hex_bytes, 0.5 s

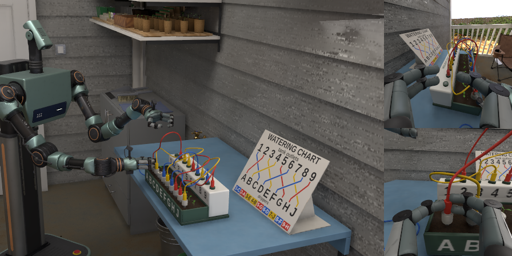R -146 738 1979, 93 1 38, 38 -9 -92, 6, tips 0 -13 128, 12 10 130, -12 11 130. L -104 601 2074, 57 19 -80, -82 8 -56, 28, tips 0 23 130, 12 -22 130, -12 -22 130. Base. Camera 842, 1 28 96, 100 -2 0

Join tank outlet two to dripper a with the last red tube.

84A8057F87F68577F0FFF8008008008008008008008008007FD7F8803800800800C70800800800800800800800800800800800800
